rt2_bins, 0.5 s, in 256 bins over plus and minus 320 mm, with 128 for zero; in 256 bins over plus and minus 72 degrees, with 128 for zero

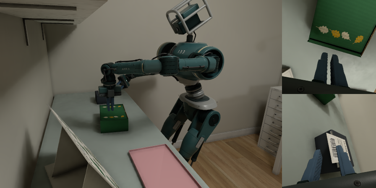R 390 -412 94, 72 59 -35, 46 -3 89, 30. L 566 117 143, -1 0 -100, -100 7 1, 8. Base. Camera 769 1066 532, -35 -89 -30, -93 36 2

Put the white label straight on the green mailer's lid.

0 141 131 124 128 128 128 255 128 128 128 128 128 128 234 128 128 128
